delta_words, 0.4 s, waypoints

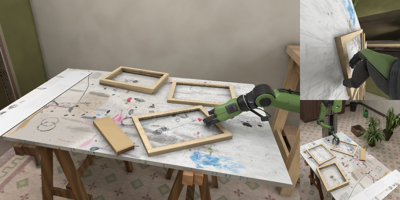R 265 527 822, -29 68 67, -89 6 -45, 46, tips 16 15 124, 21 75 124, 7 77 125, -11 42 61. Camera 546, 0 47 88, 100 0 0

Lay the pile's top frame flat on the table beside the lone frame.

R down 3 tipaway 0 open 6t500500500i506511501m500501500r500498505
